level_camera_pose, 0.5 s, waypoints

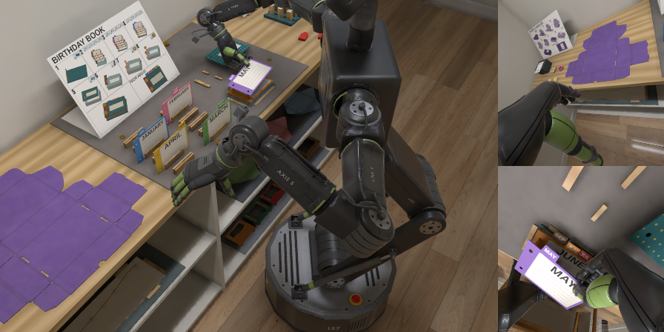R -27 1111 1552, 82 16 -56, -10 99 13, 0, tips 15 43 123, 21 54 125, 3 52 125, -12 52 120, -28 49 109. L -116 891 757, 0 100 0, 100 0 -1, 96, tips 15 12 123, 21 -106 124, 4 -106 125, -13 -107 122, -28 -104 102. Base. Camera 1990, -1 73 69, 100 2 0
R493778638582516444490599513000t500500500i500500500m500500500r500500500l500500500 L471723439500600500600500499096t500500500i500500500m500500500r500500500l500500500 B500500500

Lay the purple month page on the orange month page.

R493780638582516445491598516000t498528485i498479489m502491495r500499499
